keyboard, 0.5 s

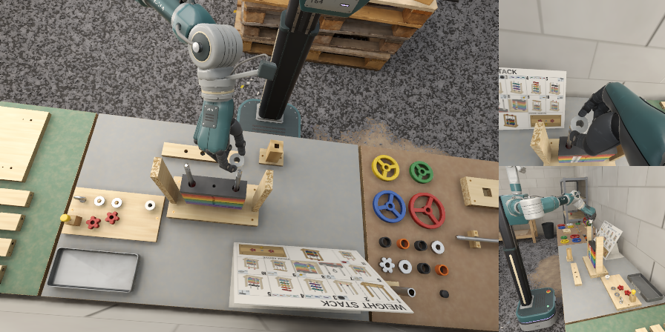R 28 533 209, 41 89 -20, -43 -1 -90, 14, tips 15 26 124, 15 66 125, 7 45 63, -10 43 56, -22 42 51. Base. Camera 933, 10 93 34, 99 -10 0

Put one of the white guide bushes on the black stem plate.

> d9 f5 s8 x14
